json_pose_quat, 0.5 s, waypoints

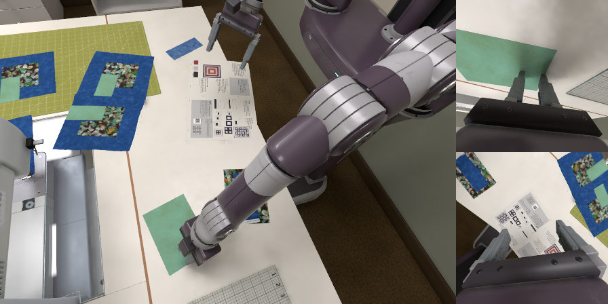R 391 -116 243, 37 17 -91, 74 -65 18, 94. L 626 321 17, 38 9 -92, -23 97 0, 30. Camera 602 391 676, -23 -43 -87, -94 32 9
{"right": {"position": [0.391, -0.116, 0.243], "rotation": [0.003, 0.883, 0.421, 0.209], "gripper": 0.094}, "left": {"position": [0.626, 0.321, 0.017], "rotation": [0.198, -0.114, 0.973, 0.024], "gripper": 0.030}}

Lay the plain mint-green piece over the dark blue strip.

{"left": {"position": [0.626, 0.317, 0.016], "rotation": [0.196, -0.112, 0.974, 0.025], "gripper": 0.005}}
